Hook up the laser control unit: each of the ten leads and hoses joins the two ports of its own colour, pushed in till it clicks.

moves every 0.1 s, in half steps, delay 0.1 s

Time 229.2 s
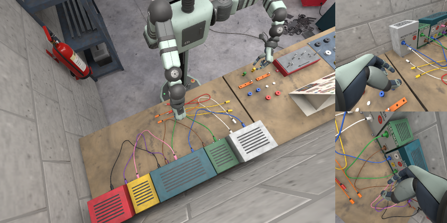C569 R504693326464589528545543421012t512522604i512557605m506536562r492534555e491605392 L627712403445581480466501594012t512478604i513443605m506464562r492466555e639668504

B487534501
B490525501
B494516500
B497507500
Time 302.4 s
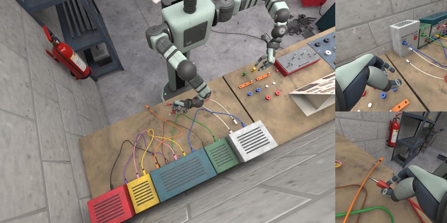C569 R499750346464582456430508571005t515526604i514550605m505538552r492535548e513653362 L625712397444581480467500594012t512478604i513443605m506464562r492466555e638668499

R583436468483444474500
R591446464485446474500
R597456458489448472500
R599464454493448470500
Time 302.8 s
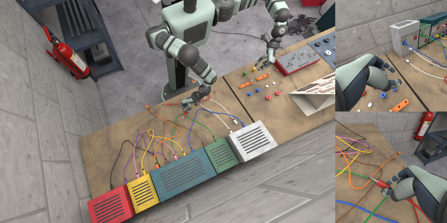C569 R521738337503579439412530536005t514526604i514550605m505538552r492535547e515638369 L625712397444581480467501594012t512478604i513443605m506464562r492466555e639668499

R597472454497450470500t502513496i502488495r499501500
R597478452499450470500
R599486448501446470500t502516495i502485494
R597494446503444468500t502518493i502483493
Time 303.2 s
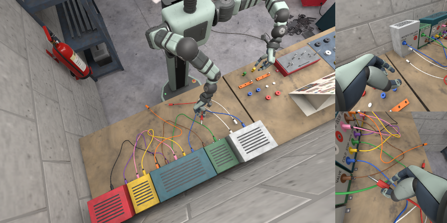C569 R544733327542574448413550501005t515527604i514550605m505538552r491536547e511633370 L625712397444581480467500594012t512478604i513443605m506464562r492466555e639668499

R587506446507446468500t503521492i503480491
R577516448509452472500t503523490i504478489
R559522453509462478500t503525489i505475488
R541522465506472486500
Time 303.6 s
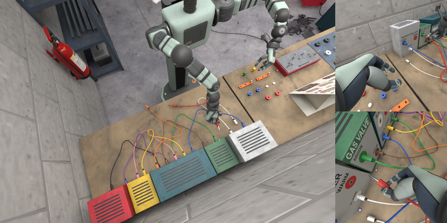C569 R563736317571565472429567476004t516528604i514550605m505538552r491536547e506639363 L625712397445581480467500594012t512478604i513443605m506464562r492466555e639668499

R523518479502484492500
R510512490t502521491i504478490
R502506498t501513495i503485494
Rt500510497i502489496
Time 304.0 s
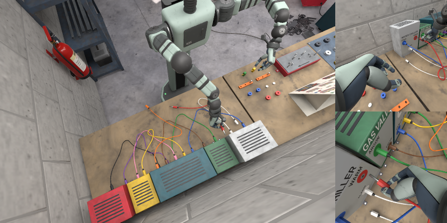C569 R567738314575563478434569471004t516528604i513550605m505538552r491536547e507644362 L625712397444581480467501594012t512478604i513443605m506464562r492466555e638668499

hold
hold
R500500498502496500500
R506498496504492500500
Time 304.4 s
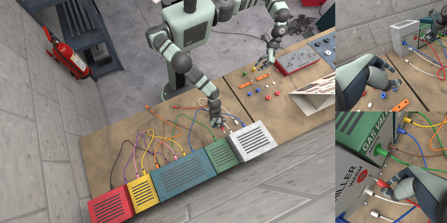C569 R567739314575563479434569471005t516527604i513550605m505538552r491536547e507644361 L625712397444581480467500594012t512478604i513443605m506464562r492466555e638668499

R508498494504492500500
R506498494504492500500
R502498498502494500500
R498498500
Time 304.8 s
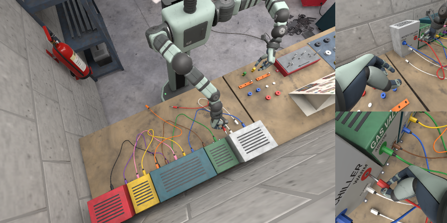C569 R569739313576563485435570469005t516527604i513550605m505538552r491536547e507645361 L625712397444581480467500594012t512478604i513443605m506464562r492466555e638668499

hold
hold
R498500500
R500500498
R502500496
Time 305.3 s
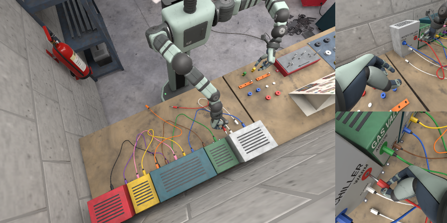C569 R569739312576563485435570469005t516527604i513550605m505538552r491536547e507646361 L625712397444581480467500594012t512478604i513443605m506464562r492466555e638668499

R500498496
R500498494
R500498494
R496496494
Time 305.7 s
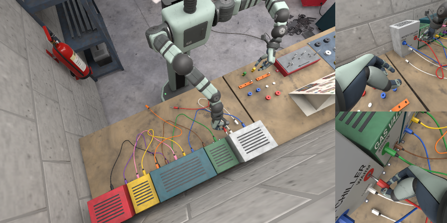C569 R570739311576563485435570469005t516527604i513550605m505538552r491536547e508647361 L625712397444581480467500594012t512478604i513443605m506464562r492466555e638668499

R494494492
R496494488
R500496488
R500498494
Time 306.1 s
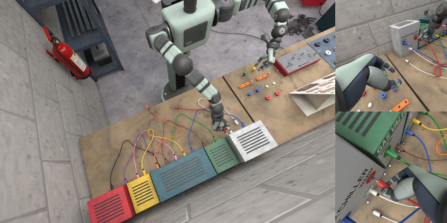C569 R570738309576564485435570469005t515527604i513550605m505538552r491536547e508648361 L625712397445581480467501594012t512478604i513443605m506464562r492466555e638668499

Rt503513496i502488496
Rt503515495i502485494
Rt503518493i503482492
R500498496t504522491i504478490
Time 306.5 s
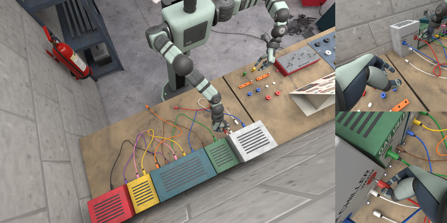C569 R570738308576564485435570469004t514527604i513550605m505538552r491536547e508648361 L625712397445581480467501594012t512478604i513443605m506464562r492466555e639668499

R502498490t504524490i505476489
R504496486t504525489i505475488
R504494482
R504498486t503519492i503481491
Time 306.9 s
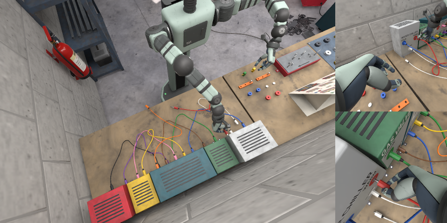C569 R571738307576564485435570469004t514528604i513550605m505538552r491536547e509649361 L625712397445581480467501594012t512478604i513443605m506464562r492466555e639668499

R502498492t501506498i501493498
R498498496t501499500i499500500
R498498500t501499500
R498500506498502500500t501499500i498501499
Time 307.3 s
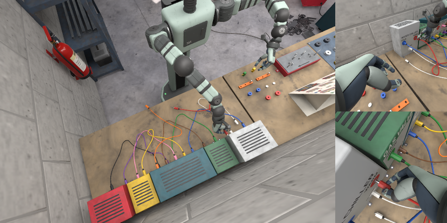C569 R571738306576564485435570469007t513525604i514551606m505538552r491536547e509650361 L625712397444581480467500594012t512478604i513443605m506464562r492466555e639668499

R494500514494506498500
R491500522488512496500t501498500i499503500
R489498524486514494500t501497500i499503500
R491498522486514494500
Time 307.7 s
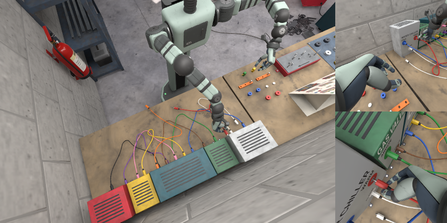C569 R570738309576560475435569469009t514524604i513554605m505538552r491536547e508647361 L625712397444581480467500594012t512478604i513443605m506464562r492466555e638668499

R494500514t500499500i500502500m500499504r500499503
R498500506498502498500t499500500m500500504r501498505
Ri500501500m500499504r501498506
Rt499500500m500499505r500499505
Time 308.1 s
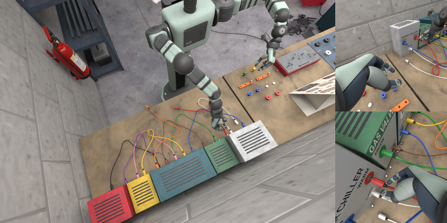C569 R570738310576558470435569469011t514523604i513556605m505538556r492534551e508646362 L625712397444581480467500594012t512478604i513443605m506464562r492466555e639668499

R496500502i500499500m500499506r500499504
R494500502t499504500i500496500
Rm500500503
R496498500i500495500
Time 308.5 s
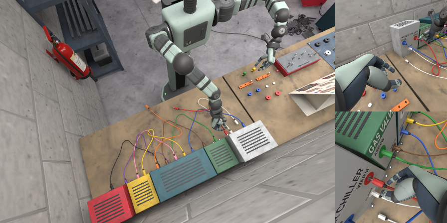C569 R569739310576558470435569469007t513525604i513553605m505536562r492534555e508646362 L625712397444581480467500594012t512478604i513443605m506464562r492466555e638668499

Rt500503500i501495500
R498498498i501495500
Rt500503501i501495500
R498500500i500495500
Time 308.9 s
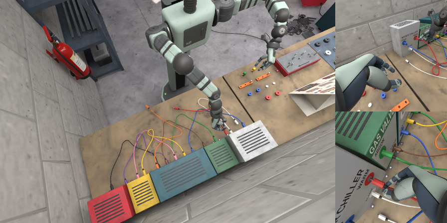C569 R570739310576558470435569469002t513528604i514548606m505536562r492533555e508646362 L625712397444581480467500594012t512478604i513443605m506464562r492466555e638668499

R498498500t500504500i500497500
R500496496t500502500i500499500
R504496490t501510497i502490497m500500499r500500499
R504496488t502518493i504481492m500500497r500500498
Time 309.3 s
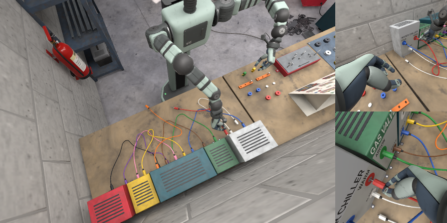C569 R570738309576558470435569469000t512529605i513547606m505536562r492533555e509647362 L625712397445581480467501594012t512478604i513443605m506464562r492466555e638668499

R504492486t503524490i505475488r500500497
R506490480m500500497
R511488474m500500497r500500498
R513486470r500500498
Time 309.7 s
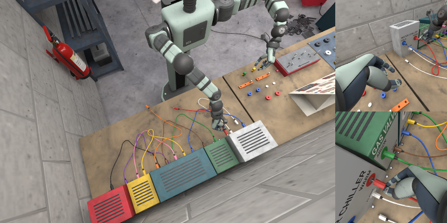C569 R570738309576559471434569470000t511531604i513547606m506536558r492534552e509648362 L625711398445581480467501594012t512478604i513443605m506464562r492466555e639668499

R515484466i505475488m500500497r500500498
R513486470
R511484474m500500497r500500498
R509482474494502496500
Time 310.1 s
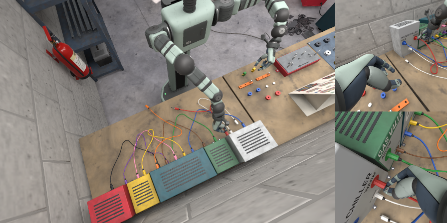C569 R571737307575560472434569470000t511533604i513548606m506537555r492534550e510649362 L625711398445581480467501594012t512478604i513443605m506464562r492466555e639668498

hold
Rm500501499r500501498
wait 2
R509486476t503514494i504481492m500500501r500500502
R507488478t502500499i501496497m500499504r500499505
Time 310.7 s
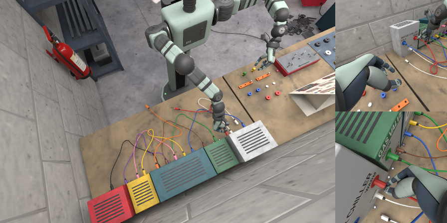C569 R571737307575560472434569471000t511533604i513549607m506537554r492534548e510649362 L625711398445581480467501594012t512478604i513443605m506464562r492466555e639668498

R504490484496500498500t501490501i500507499m500499507
R502494490498500498500t502488501i500508499m500499507r500499505
R498498496500500498500t502488501i500507499r500500504
R492502512t501494500
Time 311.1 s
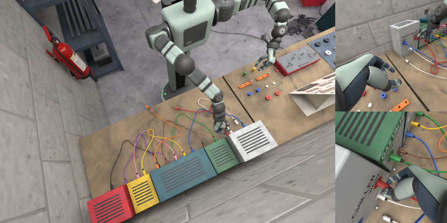C569 R572737305576559472435570471011t513523605i513557605m506536561r492533554e510649361 L625712397444581481467500594012t512478604i513443605m506464562r492466555e639668498

R484492516500498502500t500499500i500501500m500500501
R478484515500494502500i500499500e492478504
R472480515498482504500
R468478515498468506500
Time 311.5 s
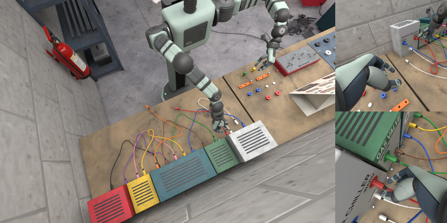C569 R568735308576560476435568466013t513521605i513557605m506536562r492534556e507643362 L625712398445581480467501594012t512478604i513443605m506464562r492466555e638668499

R462480517496454510500
R455482523494440512500
R449484529490432512500
R441488533488428512500
